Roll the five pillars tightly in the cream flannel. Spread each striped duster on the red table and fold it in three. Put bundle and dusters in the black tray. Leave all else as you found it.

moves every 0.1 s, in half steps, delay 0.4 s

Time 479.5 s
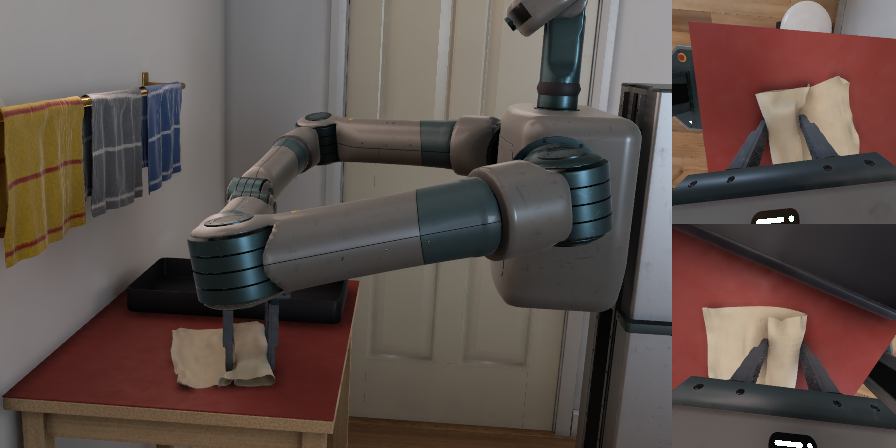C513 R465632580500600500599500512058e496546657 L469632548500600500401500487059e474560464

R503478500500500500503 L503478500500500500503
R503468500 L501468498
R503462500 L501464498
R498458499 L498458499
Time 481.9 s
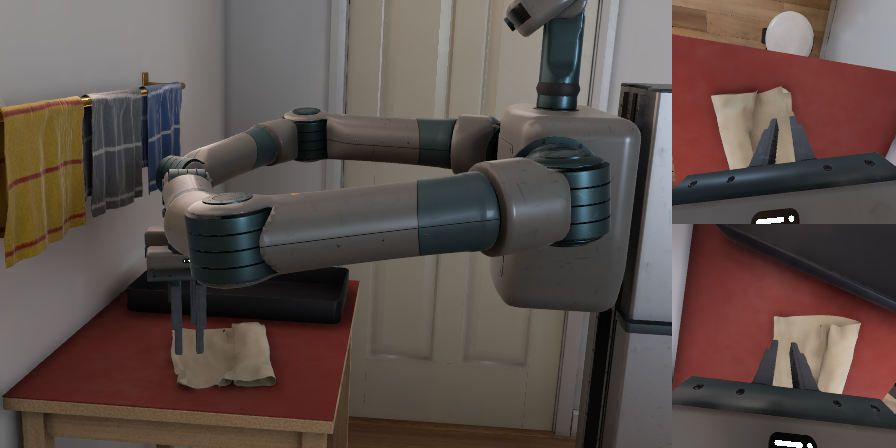C513 R435624577500600500599500512022e489543641 L443624544500600500402500479022e473554464

R499512502500500500497 L499512502499500502497
R499522502 L496522502
R499528502 L495528504
R500532503 L496532502
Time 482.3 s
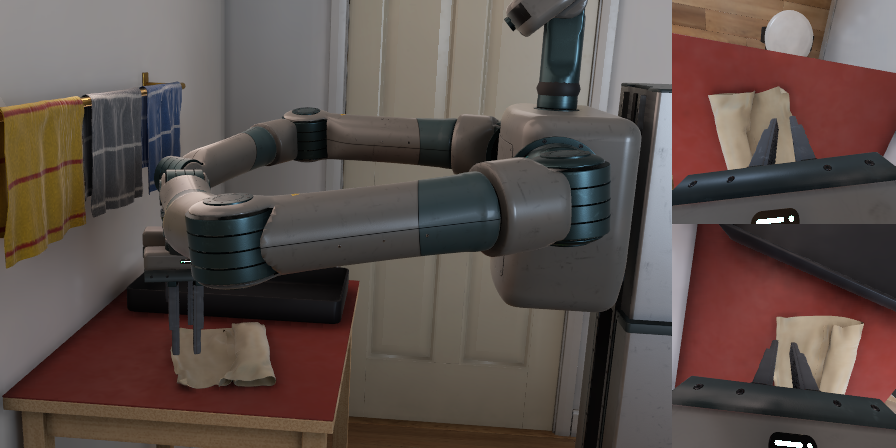C513 R435624577500600500599500512022e489543641 L443624544500600500402500479022e473554464

R500532503 L497532500
R500526500 L499526502500500500500
R500520500 L500520500
L502512501
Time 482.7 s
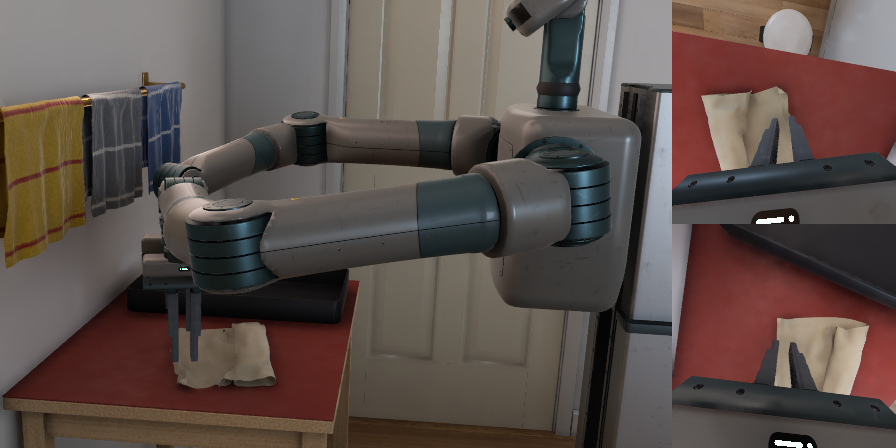C513 R434628577500600500599500512019e489545641 L442628544500600500402499479019e473556465

hold
hold
hold
hold
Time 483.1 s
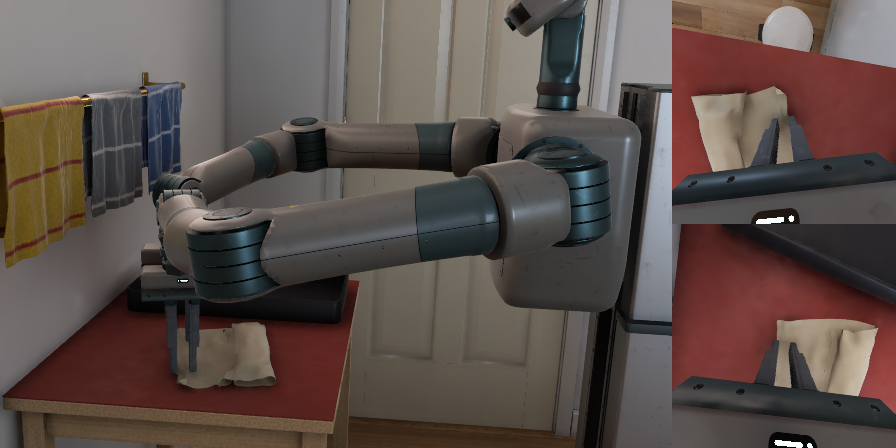C513 R434633577500600500599500512019e489548640 L441633544500600499402500479019e473559466

hold
R503502500 L503500500
R503504500 L503502500
R503506500 L503504500
R502506501
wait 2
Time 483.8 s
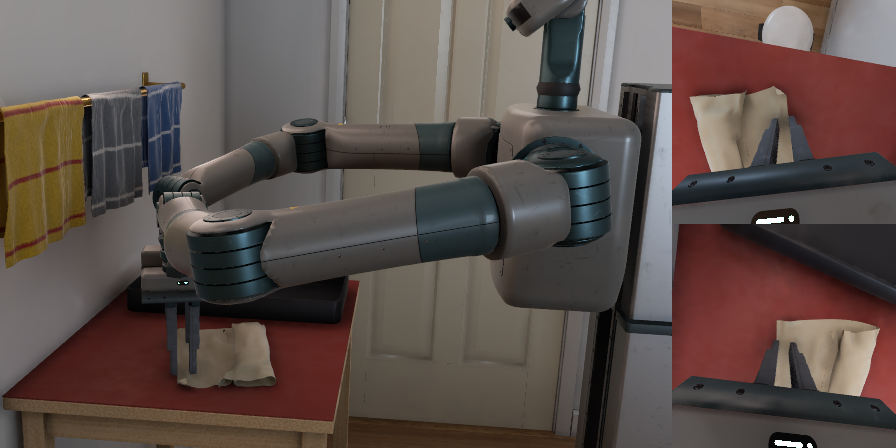C513 R434633577500600500599500512019e489548640 L441633544500600499402500479019e473559466

hold
R504506501500500500495 L503506500500500500495
hold
R506504502500500500493 L504504501500500500496
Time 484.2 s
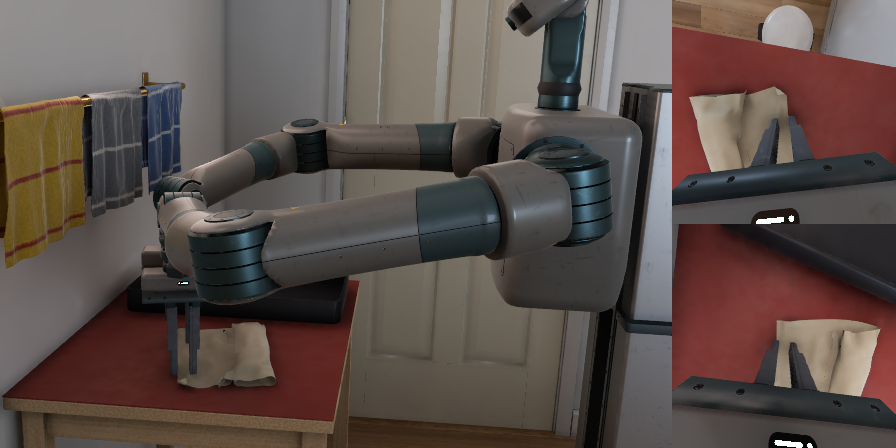C513 R434633577500600500599500512019e489549640 L441633544499600500402499479019e474559466

R507504501 L506504499
R509504502500500500497 L507504501498500499497
hold
R509504502500500500495 L508504499500500500495
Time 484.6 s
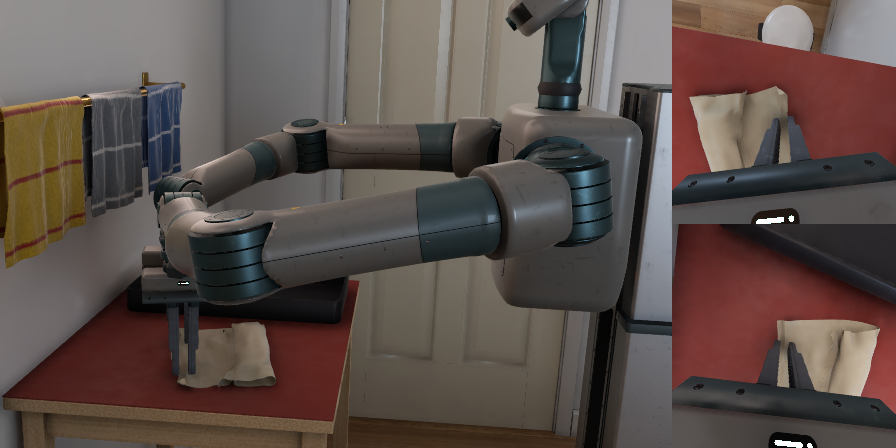C513 R434633577499600500599501512011e489549640 L442633544499600500402499479011e474559465

R509504502 L510504500
R509504502
hold
L506504499498500499500
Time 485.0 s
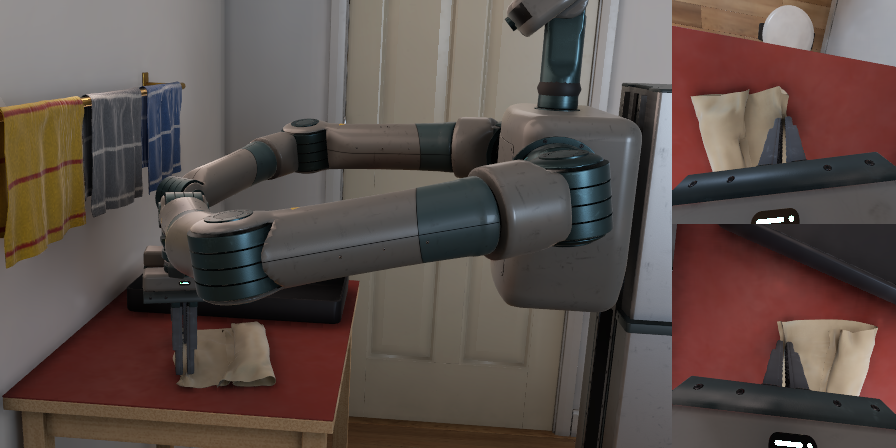C513 R435633577499600500599501512002e489549641 L442633544500600500402499479001e474559466

R503504502501500498500
hold
hold
hold
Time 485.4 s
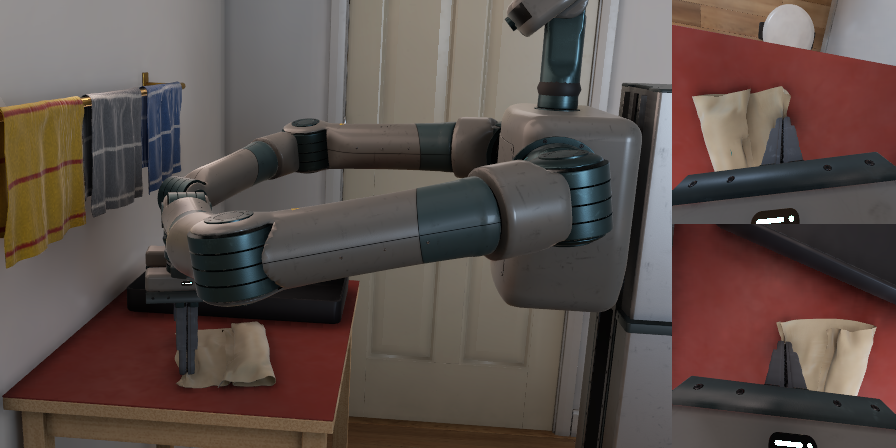C513 R435633577499600500599501512002e490549642 L443633544499600500402499479001e474560465

R505494504 L503496500
R506482502 L503486500498502499500
R509466502 L507470501500504500500
R512452501 L509456502500504500500
R516444502 L514450501500504500500
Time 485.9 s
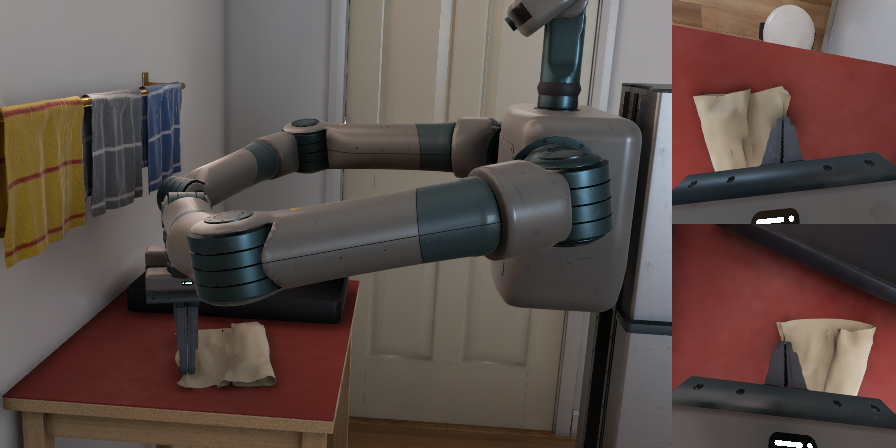C513 R435633577500600500599500512002e490549641 L443633544499600500402499479001e474559465

R520444503 L517450501500504500500
R526446505 L522454502500504500500
R532450504 L528456504500504500500
R536452505 L532460504498504499500
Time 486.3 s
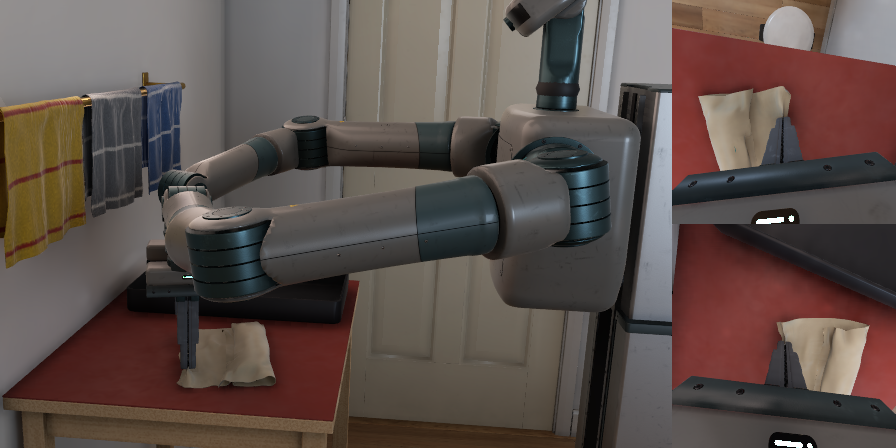C513 R436629577500600500599500512002e490546642 L444630545500600500402500480001e473558465

R541456506e508472519 L535462504498504499500
R545462507e512472524 L539466505498504499500
R548466507500500500500 L542470505500504500500
R551472506499500502500 L545474504500504503500
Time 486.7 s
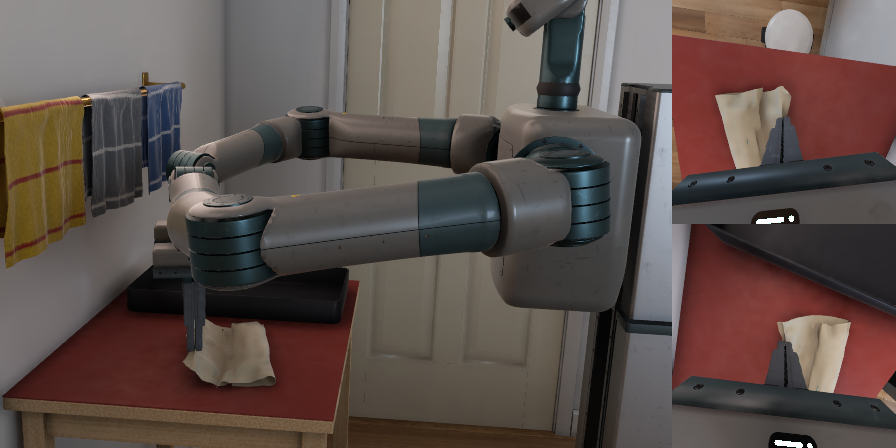C513 R441619578499600500599501512002e491540647 L447621545500600500402500483001e473553464

R554476506499500504500 L548480504499504504500
R555482507499500507500 L549484505498504506500
R557488508499500507500 L548488507498504509500
R555496507500500510500 L548494507499502512500e498490509
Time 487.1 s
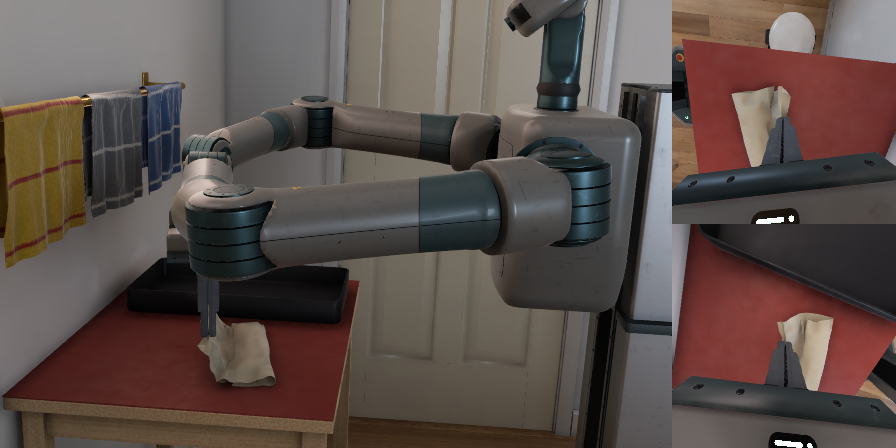C513 R447614579499600500599501512002e493536650 L453616546500600500401500485001e473551464

R555502507499500512500 L546500505497502513500
R554506506499500514500 L546506505497500513500
R554512506497500513500 L546510505497500513500
R552516505496500515500 L545514504498500516500
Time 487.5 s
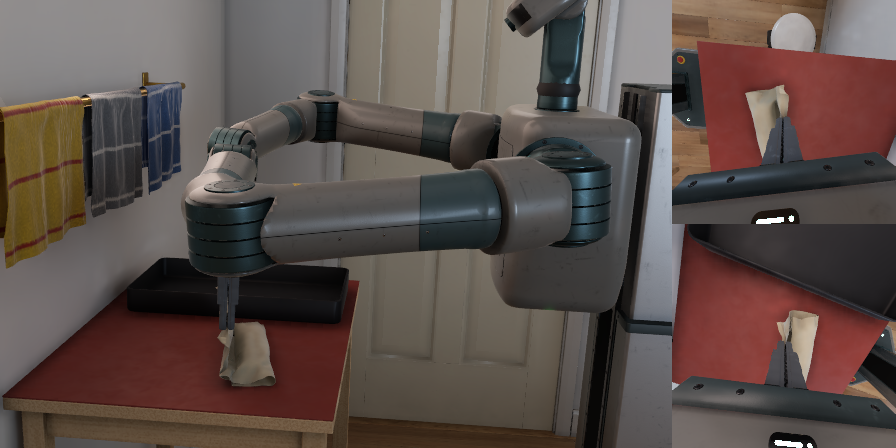C513 R455611580495600499599505512002e496534656 L460614547496600499401496487001e473550463

R551522506498500516500 L543518503498500516500
R546528505498500516500 L542522505498500516500
R542532505499500517500 L539524505497500518500
R535538504498500519500 L535528504498500519500
